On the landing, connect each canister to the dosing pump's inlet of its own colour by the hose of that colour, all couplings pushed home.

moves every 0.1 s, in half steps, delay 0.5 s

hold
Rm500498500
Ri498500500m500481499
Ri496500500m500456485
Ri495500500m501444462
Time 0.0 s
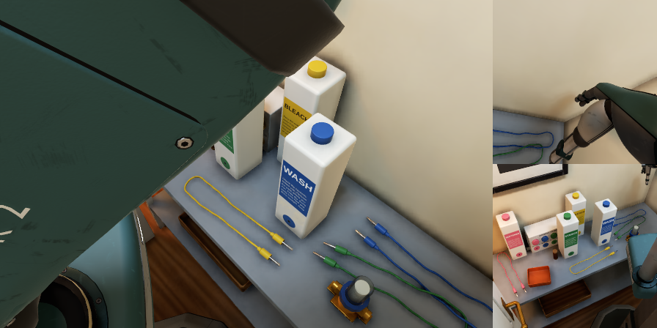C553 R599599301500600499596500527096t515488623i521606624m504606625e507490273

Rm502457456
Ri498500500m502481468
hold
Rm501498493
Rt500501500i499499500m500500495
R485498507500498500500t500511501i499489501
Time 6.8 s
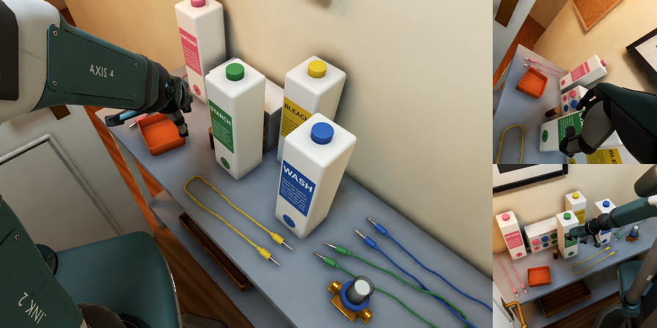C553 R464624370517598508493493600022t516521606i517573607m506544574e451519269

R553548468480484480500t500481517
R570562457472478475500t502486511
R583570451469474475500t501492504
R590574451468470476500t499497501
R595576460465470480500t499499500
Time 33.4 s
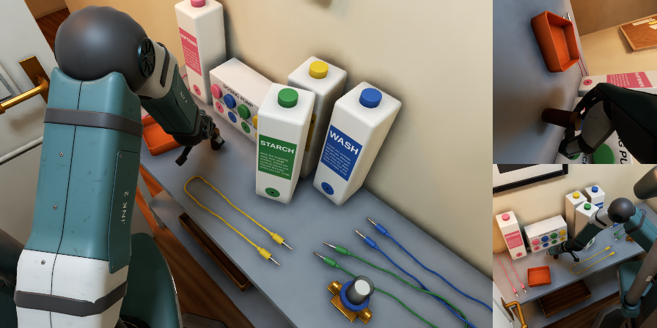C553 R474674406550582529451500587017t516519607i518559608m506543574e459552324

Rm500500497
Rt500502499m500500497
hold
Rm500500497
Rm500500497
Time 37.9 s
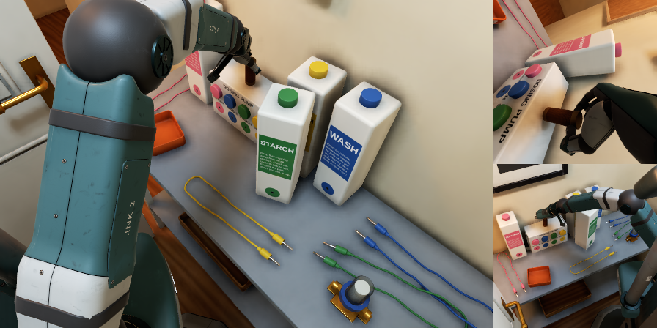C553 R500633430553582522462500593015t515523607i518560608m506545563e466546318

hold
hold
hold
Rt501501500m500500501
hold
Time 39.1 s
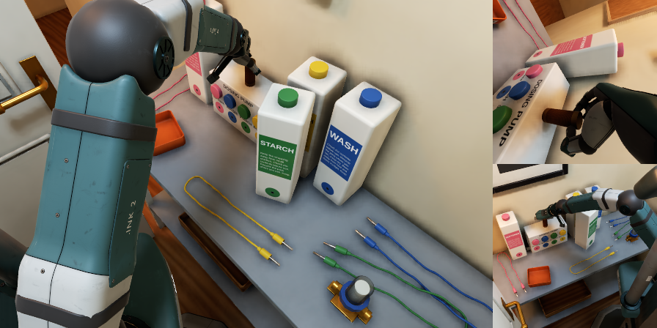C553 R500634430553582522462500593015t515522607i519560608m506544566e466547318

Rt501495503i498513499m500500506
Rt502502497i499504500m500500506
R500496500m500500504
R500490500t501503496
R499480498
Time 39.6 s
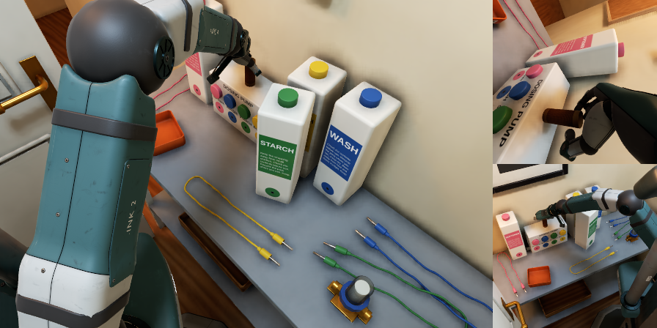C553 R500634431553582522462500593027t514515609i517570608m506544566e466547318

R498470497m500500501
R492466491
R486468485500498500500
R487476487
R493488493
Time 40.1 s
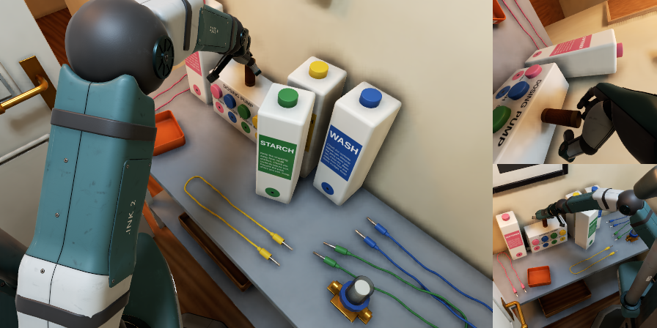C553 R500633431553582522462499593030t516515607i516578607m506544573e466546318

hold
hold
hold
hold
R491496489498498501500t500502500i500499500
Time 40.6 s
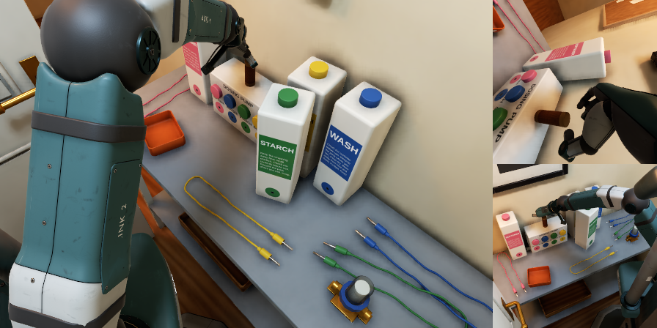C553 R497626428553582523461499592030t516516607i516578607m506544574e464542314

R479494475t500503500i500497500m500500498
R471496455500496500500i500495500m500500501
R469506437i500498500m500499500
R480528420498500501500t500503499i500497499m500500498
R492548410496502500500t500501500i500499500m500501500
R502564404494504502500t500502499i500497499m500500498
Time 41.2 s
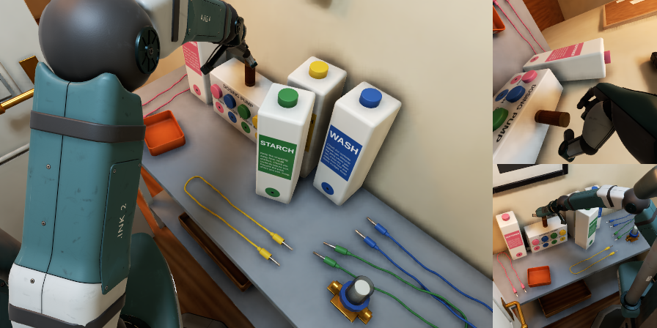C553 R496625427553582523461500592030t516516607i516578607m506544574e464541313

R508570397494506502500t501500500i500499500m500500502
R507570393494506502500t500502499i500498499m500500499
R503566391494506502500t501500500i500501501m500500502
R503564391491506501500m500500501
R506564391491506501500
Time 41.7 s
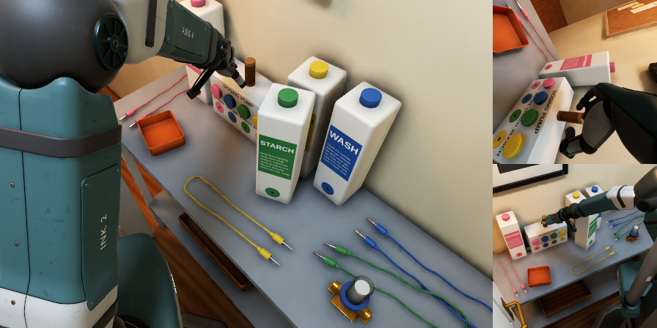C553 R490629413552582523460500592024t516519607i516574607m506543573e461533304

R512566393489508502500
R515566395489510502500
R524568397489514502500
R533564403491516504500
R543554412495522503500
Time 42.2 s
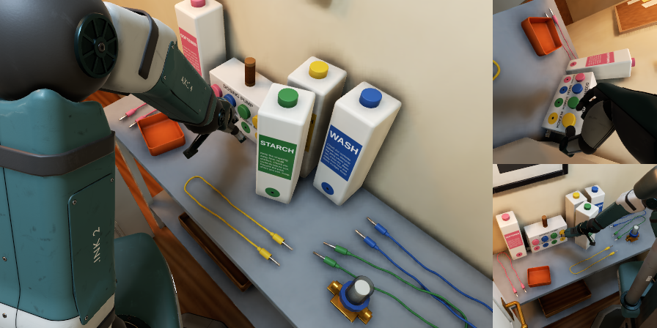C553 R491648382552584516465505593022t517521606i517573607m506543574e462530298

R553544423499526503500
R564528437506528501500
R571514452510530501500
R568508461512530500500
R559510467513526499500
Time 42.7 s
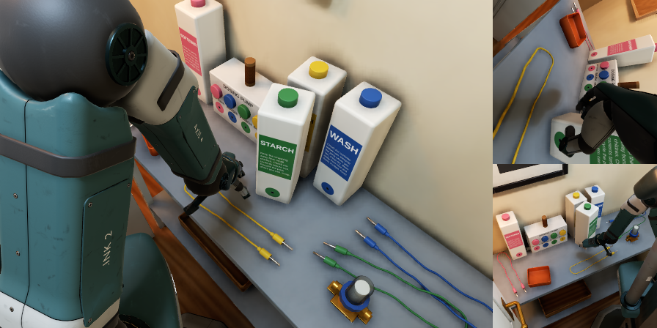C553 R495666354551586503474512596022t517521606i517573608m506543574e468532300

R545516473511520498500
R533522477506514498500
R517522482503508498500
R509518487502504499500
R503510493
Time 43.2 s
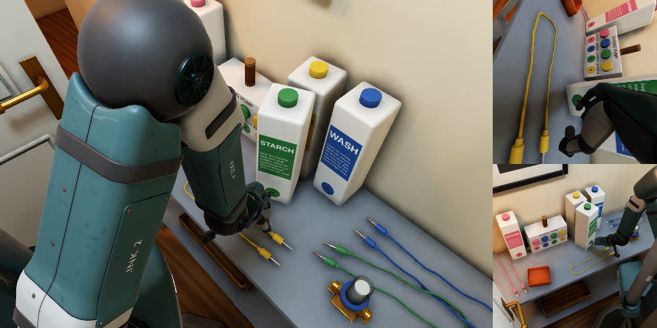C553 R510673339549587495499506600022t517521606i517573608m506543574e480537300

hold
hold
hold
R500500500
hold
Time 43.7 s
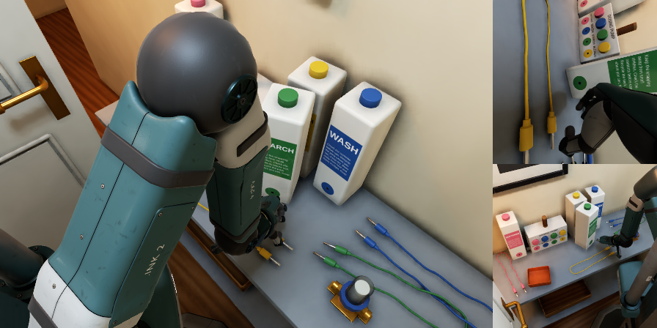C553 R517678334550587495511500599022t517521606i517573608m506543574e487542303

hold
R498506489500502500500
R497516481
R497526481500502500500
R499532487500502500500
R498532494
R500528496
R499522498
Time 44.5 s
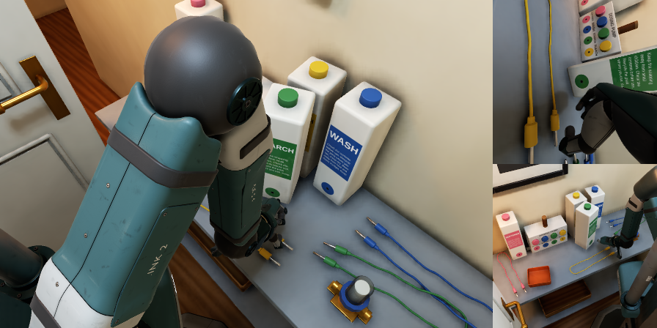C553 R517679332550587494512500599023t517521606i517573608m506543574e488543303

R500514500
R500508500
hold
R500500500
Rt500505500i500495500
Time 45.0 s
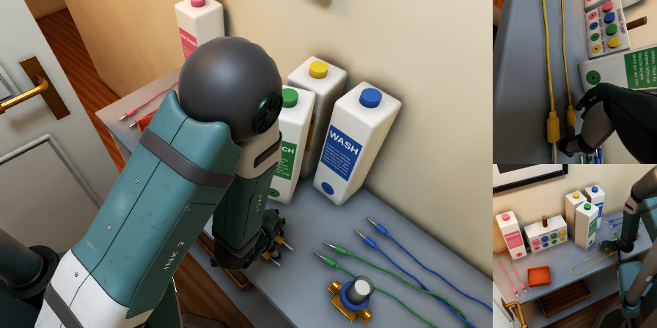C553 R517687329550587494513500599023t517521606i517573608m506543574e493550307

hold
Ri500495500
Ri500495500
Rt500501500i500495500
Rt501502500i501495500
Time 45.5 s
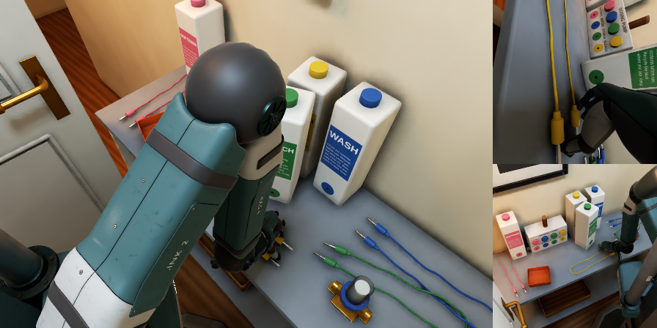C553 R517688329550587494513500599023t517521606i517573608m506543574e494553309

Rt501503500i501495500
Rt501504500i501495500
Rt500504500i500495500
Rt500504500i500495500
Rt500499500i500499500
